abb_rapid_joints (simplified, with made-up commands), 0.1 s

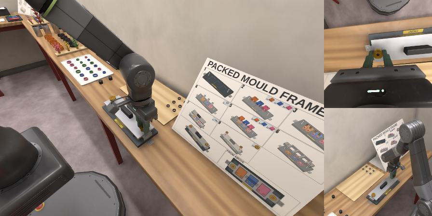R joints 23 37 103 0 40 166, 416 -220 61, 0 0 -100, 16 99 0, 27. Torso joints 437. Camera 193 -479 482, 57 44 -69, 63 -78 2
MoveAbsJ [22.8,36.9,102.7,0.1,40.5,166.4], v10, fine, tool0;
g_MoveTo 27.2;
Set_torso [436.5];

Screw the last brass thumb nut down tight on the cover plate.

MoveAbsJ [22.8,37.0,102.6,0.1,40.4,166.0], v10, fine, tool0;
g_MoveTo 42.2;
